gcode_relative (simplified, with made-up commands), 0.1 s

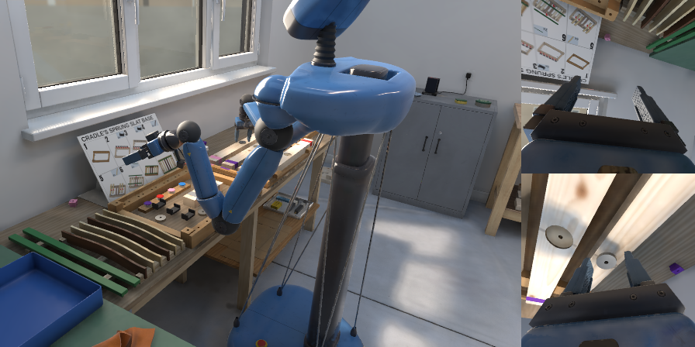R 607 -533 68, 16 -15 -98, 70 71 1, 58. L 537 308 261, 85 18 -50, -20 98 0, 94. Base. Camera -389 1230 790, 40 -82 -41, -88 -47 7

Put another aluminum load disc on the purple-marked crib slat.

T1 G91 G1 X-7.2 Y23.2 Z1.6 A0.1 B-0.7 C1.4 S59.5
